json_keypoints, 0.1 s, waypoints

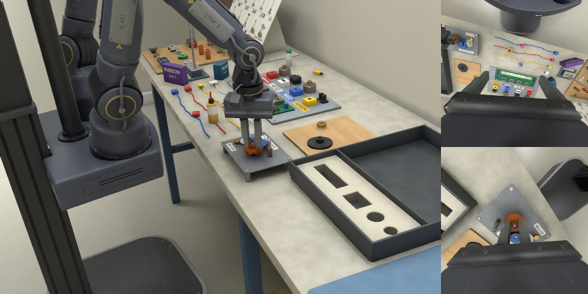R 322 -365 67, 0 0 -100, -73 69 0, 16. L 375 -48 347, 0 0 -100, 0 100 0, 110. Camera -180 -1271 616, 37 80 -47, 88 -46 -10
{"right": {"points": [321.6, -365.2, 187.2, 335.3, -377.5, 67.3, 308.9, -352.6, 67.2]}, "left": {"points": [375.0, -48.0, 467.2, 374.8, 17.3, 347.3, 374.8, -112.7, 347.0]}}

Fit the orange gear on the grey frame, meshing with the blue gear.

{"right": {"points": [322.2, -364.8, 187.8, 339.1, -380.8, 67.8, 305.5, -349.0, 67.8]}, "left": {"points": [374.5, -48.1, 466.8, 374.4, 17.1, 346.9, 374.4, -112.9, 346.7]}}
